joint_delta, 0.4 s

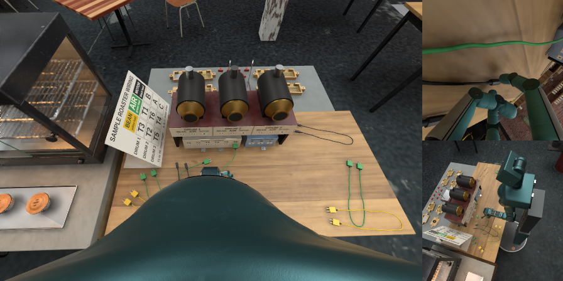R joints 3 -13 103 -2 -90 73, 326 -111 17, 16 -65 -74, 18 -72 67, 34, tips 0 29 107, 20 12 152, -20 11 153. Torso joints 835. Base. Head -3 60. Camera 96 -3 852, 50 -2 -87, -5 -100 0

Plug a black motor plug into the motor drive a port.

R502501483502516498501t500500500i500500500m500500500 B500500500
